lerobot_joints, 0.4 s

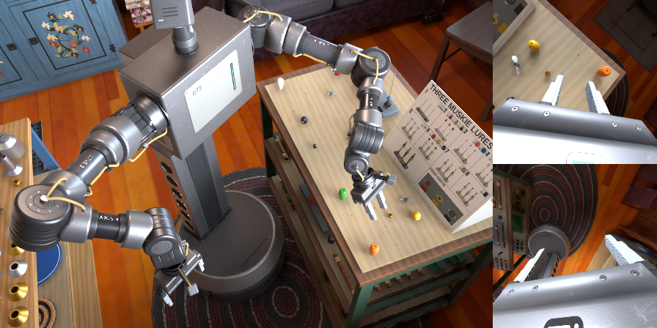R joints -41 122 21 131 -56 3 149, 366 -430 241, 0 0 -100, 0 -100 0, 110. L joints 77 22 -96 89 -61 -37 -35, 633 138 123, 50 -4 -87, -6 -100 1, 44. Torso joints 806. Base. Camera 857 -604 1355, -44 41 -80, 76 64 -9
{"right_j1.pos": -40.6, "right_j2.pos": 122.4, "right_j3.pos": 20.8, "right_j4.pos": 131.1, "right_j5.pos": -56.4, "right_j6.pos": 3.2, "right_j7.pos": 149.3, "right_grip.pos": 100, "left_j1.pos": 77.3, "left_j2.pos": 21.9, "left_j3.pos": -96.4, "left_j4.pos": 88.6, "left_j5.pos": -61.4, "left_j6.pos": -37.1, "left_j7.pos": -34.6, "left_grip.pos": 40, "t1.pos": 805.7, "forward.pos": 0.0, "left.pos": 0.0, "turn_left.pos": 0.0}

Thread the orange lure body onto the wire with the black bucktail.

{"right_j1.pos": -40.5, "right_j2.pos": 122.5, "right_j3.pos": 20.9, "right_j4.pos": 131.2, "right_j5.pos": -56.4, "right_j6.pos": 3.3, "right_j7.pos": 149.4, "right_grip.pos": 100, "left_j1.pos": 77.3, "left_j2.pos": 10.4, "left_j3.pos": -97.0, "left_j4.pos": 71.4, "left_j5.pos": -54.9, "left_j6.pos": -32.0, "left_j7.pos": -46.2, "left_grip.pos": 40, "t1.pos": 805.6, "forward.pos": 0.0, "left.pos": 0.0, "turn_left.pos": 0.0}
